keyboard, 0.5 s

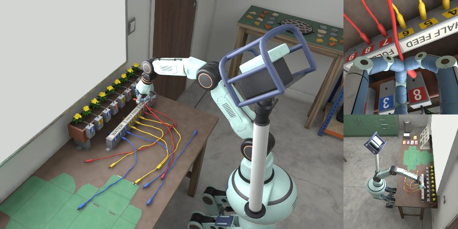R -82 1108 1373, -21 98 8, -97 -19 -18, 0, tips 0 -1 132, 8 8 132, -8 5 131. Base. Camera 1228, 5 65 75, 100 -8 0

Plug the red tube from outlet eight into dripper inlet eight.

> a4 f2 w2 z29
